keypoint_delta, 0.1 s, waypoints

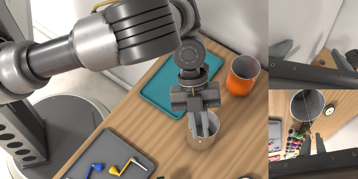R 102 830 316, 13 76 -63, 98 -20 -3, 15. L 2 545 770, 97 7 -22, -22 -4 -97, 110. Camera 993, -6 88 47, 100 7 0

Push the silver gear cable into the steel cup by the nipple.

R500500500496501500505499499 L500500500
